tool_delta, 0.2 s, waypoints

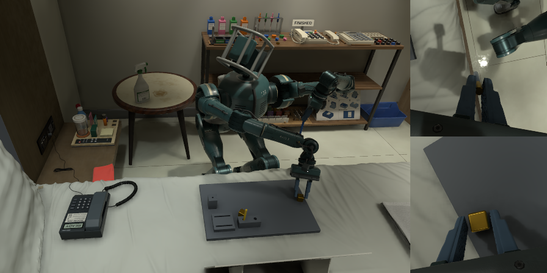R 436 923 883, -9 88 -47, -98 0 19, 32. L 487 731 1183, -24 97 8, 29 -1 96, 9. Base. Camera 1547, 2 59 81, 100 -4 0

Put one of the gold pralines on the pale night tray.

R500500502 L500500500500500500498 B500500500
